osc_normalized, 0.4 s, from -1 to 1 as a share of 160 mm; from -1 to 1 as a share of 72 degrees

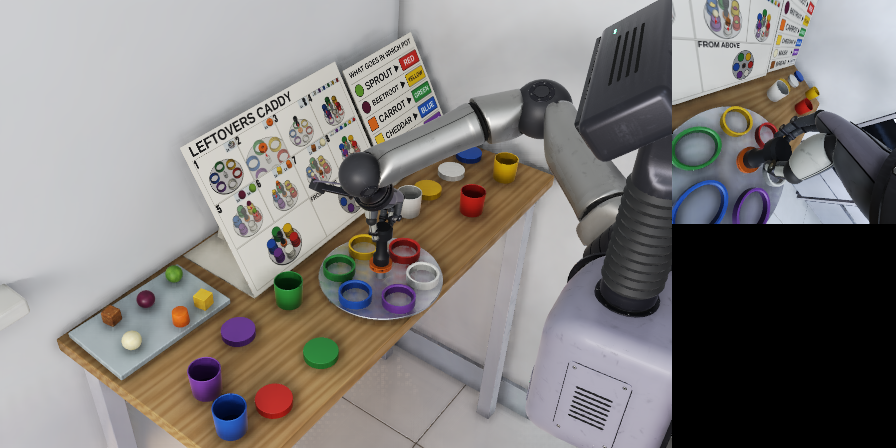R 496 -246 115, 0 1 -100, 0 -100 -1, 29, tips 11 18 104, 21 59 105, 6 62 105, -8 36 47. Base. Camera -5 694 950, 42 -67 -61, -85 -53 0

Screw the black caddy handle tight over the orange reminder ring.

[0.002, -0.009, 0.001, -0.002, 0.002, -0.456, 0.68, 0.014, 0.001, -0.005, 0.000, 0.000, 0.000, 0.000, 0.000, 0.000, 0.000, 0.000, 0.000, 0.000, 0.000, 0.000]
